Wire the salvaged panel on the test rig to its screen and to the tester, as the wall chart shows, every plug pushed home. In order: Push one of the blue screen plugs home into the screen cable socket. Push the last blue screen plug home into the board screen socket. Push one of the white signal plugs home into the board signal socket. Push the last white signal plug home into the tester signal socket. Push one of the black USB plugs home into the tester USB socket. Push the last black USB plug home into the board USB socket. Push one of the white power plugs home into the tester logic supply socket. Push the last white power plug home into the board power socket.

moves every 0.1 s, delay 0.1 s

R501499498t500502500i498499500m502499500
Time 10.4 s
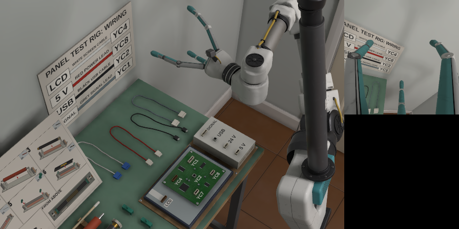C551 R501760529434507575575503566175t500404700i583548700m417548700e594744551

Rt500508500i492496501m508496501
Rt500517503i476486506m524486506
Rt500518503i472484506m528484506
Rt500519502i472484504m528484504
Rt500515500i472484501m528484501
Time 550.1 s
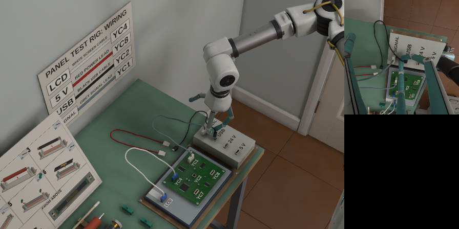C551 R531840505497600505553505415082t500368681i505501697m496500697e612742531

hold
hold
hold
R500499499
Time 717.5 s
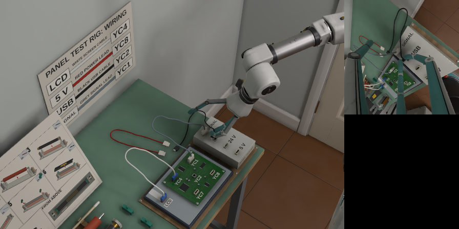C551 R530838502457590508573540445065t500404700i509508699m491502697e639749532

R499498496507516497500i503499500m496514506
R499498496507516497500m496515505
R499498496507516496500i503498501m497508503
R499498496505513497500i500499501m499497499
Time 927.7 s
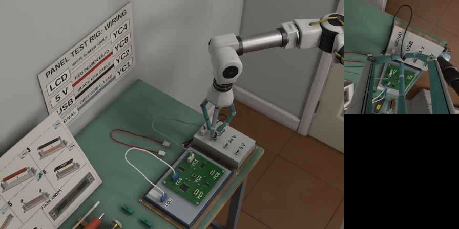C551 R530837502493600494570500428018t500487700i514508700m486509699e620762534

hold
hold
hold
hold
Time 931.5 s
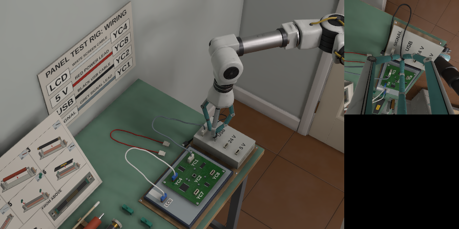C551 R531838502493600494570500428010t500487700i509504701m491507699e620762534

R500500498i499503497
Ri500503496
Ri500503497m501499500
Ri501501500m502499500
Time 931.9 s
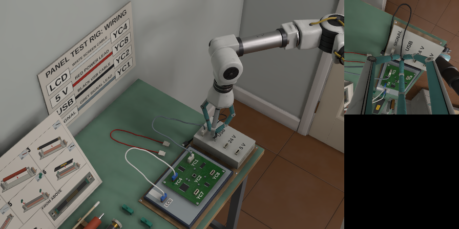C551 R531838502493600494570500428011t500487700i509507697m490506700e620762534

R500499498502498499500i501499502
R500499498503496498500i500498503m503500500
R500499498503496498500m502501500
R500499498502497498500i499498501m501502500
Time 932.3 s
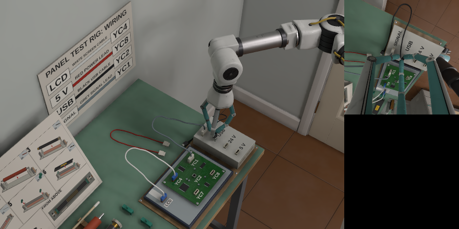C551 R531838502494600495571501430010t500487700i510507699m492504699e618762534

Ri498498501m500504500
Ri497497500m499504500
Ri496497499m498505500
R500499499i495498498m497503500
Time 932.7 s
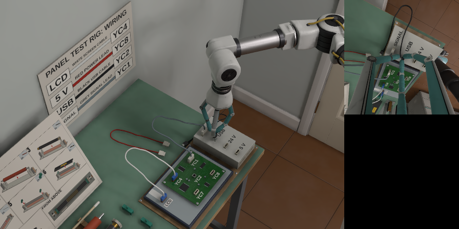C551 R531838502496600496573501431010t500487700i510504700m491507699e618762534

R500499498501498499500i496501498m498501501
R500499497503496498500i498503498m499497501
R500499496503495498500
hold
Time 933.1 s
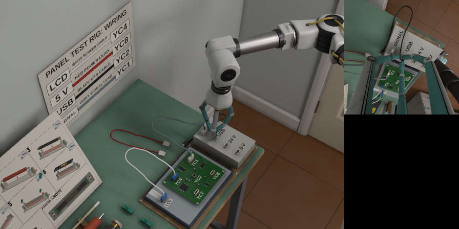C551 R531838502497600497574501433011t500487700i506505698m487507700e616761533

Ri504500502m506498499
Ri503500502m508498498
R501499499m510499497
Rm509500497
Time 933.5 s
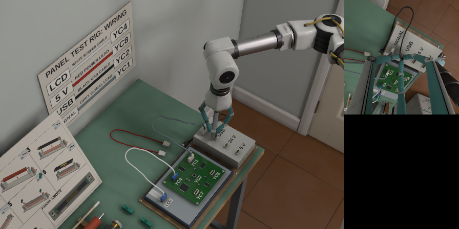C551 R531838501498600498576501435010t500487700i510506700m492504699e616761533

Ri497500499m506502498
Ri494499498m502503499
Ri491498497m498503501
Ri488496496m494504503
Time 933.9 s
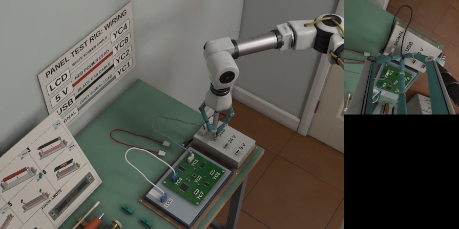C551 R531838501498600498576501435011t500487700i512507700m494505698e616761533

Ri486495495m493503503
R500500498
Ri505501502m504498499
Ri514504504m511495496
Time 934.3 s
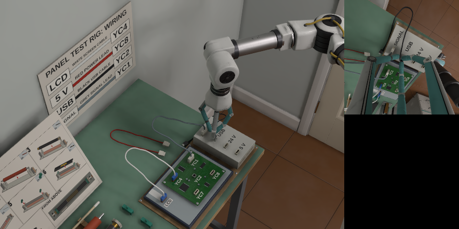C551 R531838501498600498576501435010t500487700i502503697m485508701e616761533

Ri520507506m516493494
Ri506502502m517493494
Ri496499499m510497496
Ri491497498m496502502
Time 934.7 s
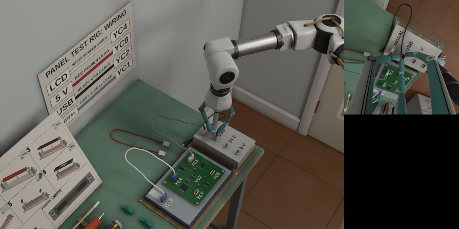C551 R531838501498600498576501435010t500487700i518508702m501501695e616761533

Ri491498498m487506505
Ri489498497m488505505
Ri487498495m488506504
R500499499i490498496m488507505
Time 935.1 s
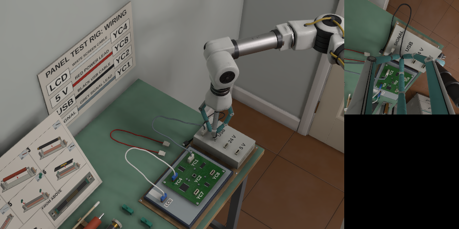C551 R531838501498600499576501435008t500487700i508506699m492503698e615761533

Ri494497497m488510505
Ri501497500m493510504
Ri508500503m503506500
Ri508502503m508496497
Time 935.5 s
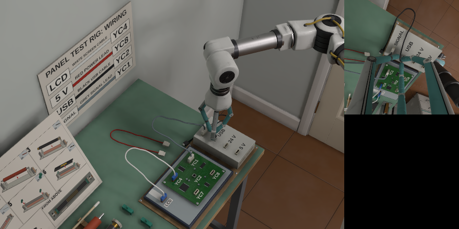C551 R531838501498600498576501435014t500487700i502503696m481513704e615761533

Ri513505505m508493497
R501499498i515508505m505493497
Ri515509506
Ri505506502
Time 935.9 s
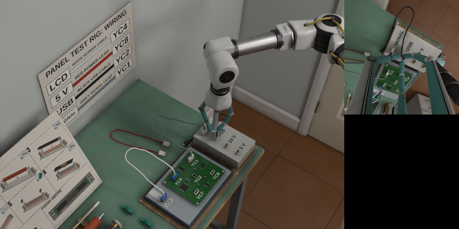C551 R531838501498600498576501435017t500487700i517508702m489507700e616761533

Ri494498498
Ri489495496
Ri491495497
Ri495497498
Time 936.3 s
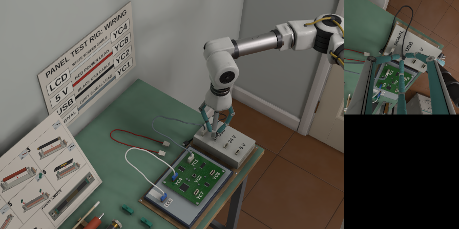C551 R531838501498600498576501435014t500487700i513508701m490506699e616761533

Ri495496498m501500500
Ri493495498m502499501
Ri492496498m503499501
Rm504499500
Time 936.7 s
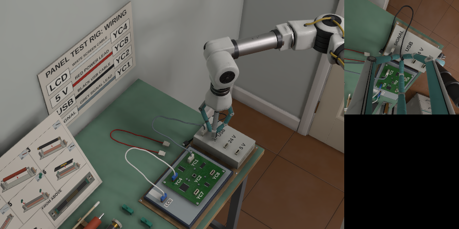C551 R531838501498600498576501435010t500487700i509504699m489505700e616761533

Ri495500499m506500499
Ri496502499m507501498
Ri497504499m509502496
Ri498505499m509502495
